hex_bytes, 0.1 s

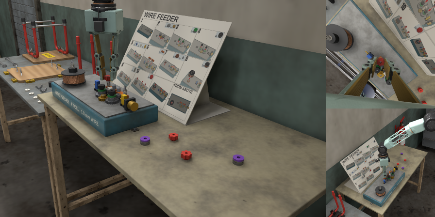R -212 342 1176, 0 100 0, 98 0 -22, 28. Base. Camera 1308, 0 38 92, 100 -1 0

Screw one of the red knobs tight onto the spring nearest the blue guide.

8008008007FB8007B3C7A800800800
